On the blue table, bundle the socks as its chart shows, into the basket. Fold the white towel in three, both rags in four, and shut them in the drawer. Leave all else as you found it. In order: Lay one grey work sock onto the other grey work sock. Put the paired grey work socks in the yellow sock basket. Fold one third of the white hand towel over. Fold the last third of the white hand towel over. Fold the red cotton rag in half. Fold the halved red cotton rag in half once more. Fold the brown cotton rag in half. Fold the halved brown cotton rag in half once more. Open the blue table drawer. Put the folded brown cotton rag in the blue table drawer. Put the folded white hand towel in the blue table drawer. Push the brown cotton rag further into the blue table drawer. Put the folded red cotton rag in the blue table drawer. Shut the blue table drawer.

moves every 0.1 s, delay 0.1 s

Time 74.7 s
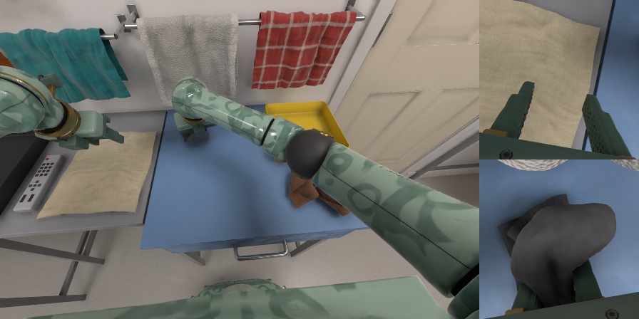C555 R465615360488593536594499533023e534567302 L414591329496591542600500509053e369551253 E495555

R506473488499500500497
R508472488
R510474488500501499497
R513475489499502499500
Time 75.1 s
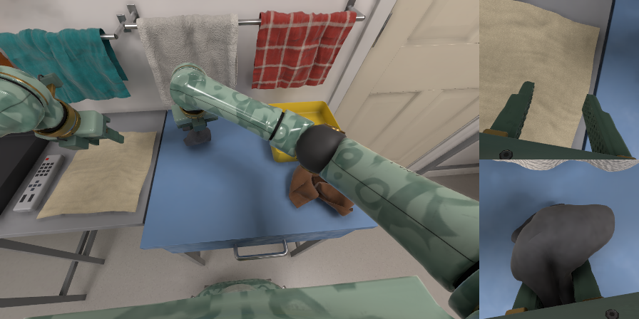C555 R468605355487593535594500533022e539566304 L414591329496591542600500509053e369551253 E495555

R517476490
R520477491499502500500
R524479491499503500500
R527480492498503499500
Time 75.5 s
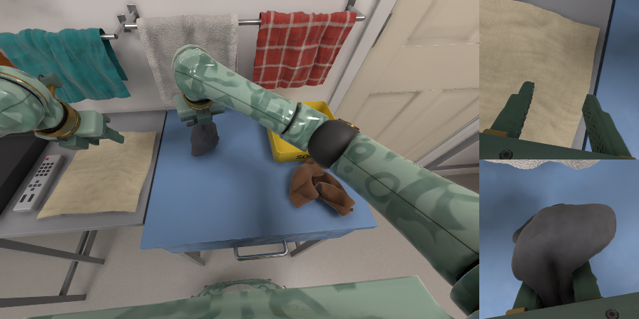C555 R474595351488593535595500531022e545565306 L414591329496591542600500509053e369551253 E495555

R529482493498502499497
R528484494499502499500
R524488496499502500497
R518492497
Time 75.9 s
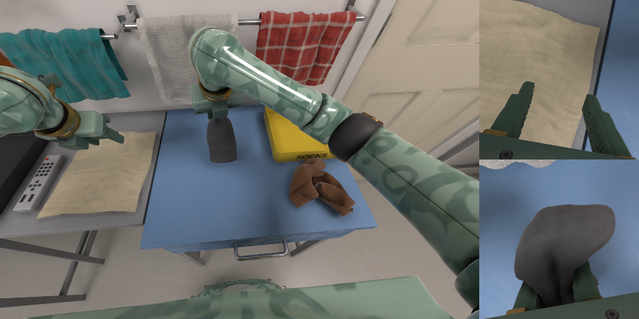C555 R485588348490594534596500528021e555563309 L414591329496591542600500509053e368551253 E495555

R510496499499501499500
R504498499
hold
hold
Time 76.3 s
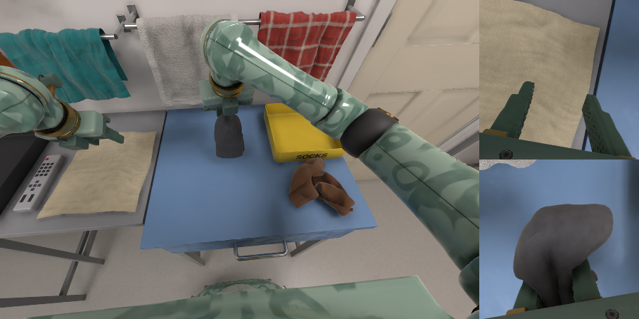C555 R490586347491594533596500526021e559561309 L414591329496591542600500509053e368551253 E495555

hold
hold
hold
hold
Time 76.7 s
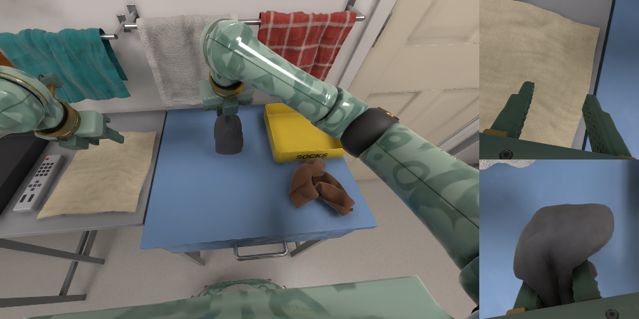C555 R490586347491594533596500526021e559561309 L414591329496591542600500509053e368551253 E495555

hold
hold
hold
hold
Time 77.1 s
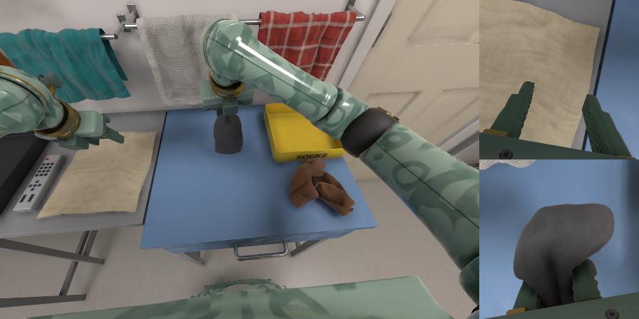C555 R490586347491594533596500526021e559561309 L414591329496591542600500509053e368551253 E495555

hold
hold
hold
hold
